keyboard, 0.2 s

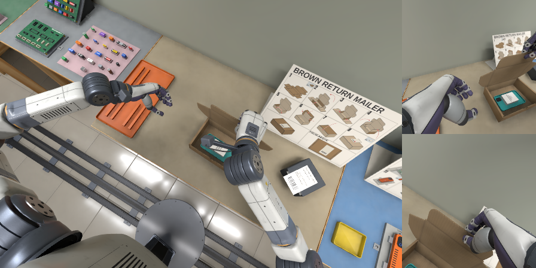R 145 582 226, 4 93 37, 42 -35 84, 0, tips 17 40 123, 21 52 126, 5 51 125, -12 48 122, -28 49 109. L -118 630 300, 47 82 -32, -56 0 -83, 31, tips 15 -24 125, 21 -69 125, 4 -70 126, -13 -71 121, -28 -73 109. Base. Camera 1645, 2 95 31, 100 -2 0

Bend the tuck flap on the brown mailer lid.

R> a3 f3 s5 i7 l5
